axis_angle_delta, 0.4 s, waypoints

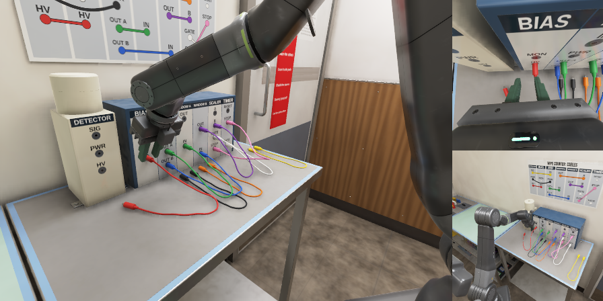R 541 -446 114, 32 -38 -87, -76 -65 0, 28. Base. Camera 450 134 345, -18 -92 -36, -98 18 3

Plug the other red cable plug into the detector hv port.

position: 3.4 7.4 -1.4; rotation: 0.03 -0.01 1.00 9.8
base: 0.0 0.0 0.0
